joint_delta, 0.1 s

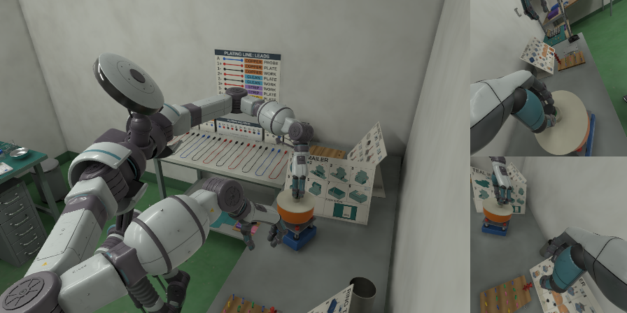R joints 122 76 -93 132 83 -63 31, 546 -241 405, 0 0 -100, 87 50 0, 44, tips 21 26 153, 34 90 155, 9 91 155. L joints 101 63 -88 107 111 -58 -43, 629 228 265, 0 0 -100, -19 98 0, 24, tips 21 -36 153, 34 -80 154, 9 -80 154. Torso joints 523. Base. Camera 648 -963 1127, -20 84 -51, 98 21 -3

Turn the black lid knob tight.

R499500500500500501499501t500500500i500500500m500500500 L484442527419593350252485t501481495i498510497m500509497 B500500500
